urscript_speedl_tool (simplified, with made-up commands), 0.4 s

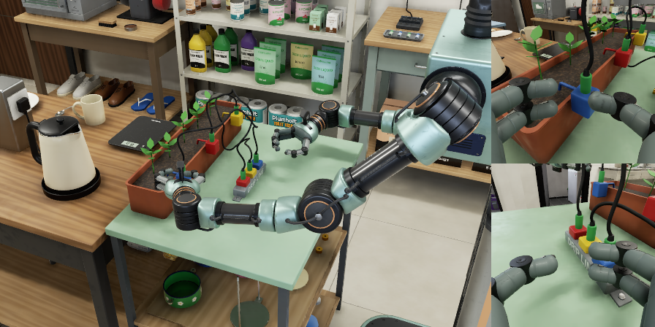R 90 920 1461, -72 17 -67, -68 -7 73, 27, tips 0 -23 129, 12 22 130, -12 22 130. L -201 857 1254, -22 18 96, 98 7 21, 27, tips 0 23 129, 12 -22 130, -12 -22 130. Base. Camera 1827, -1 55 83, 100 2 0

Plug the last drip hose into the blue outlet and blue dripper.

right: speedl(in_tool([0.064, -0.211, -0.103, -0.07, -0.03, 0.01]), a=5)
right: rq_move(156)
right: set_thumb([0.000, -0.024, 0.002])
right: set_index([0.000, 0.024, 0.005])
right: set_middle([0.000, 0.025, 0.005])
left: speedl(in_tool([0.042, -0.103, -0.129, -0.08, 0.00, -0.01]), a=5)
left: rq_move(156)
left: set_thumb([0.000, 0.026, 0.002])
left: set_index([0.000, -0.024, 0.002])
left: set_middle([0.000, -0.026, 0.002])
set_base([0.000, 0.000, 0.000])
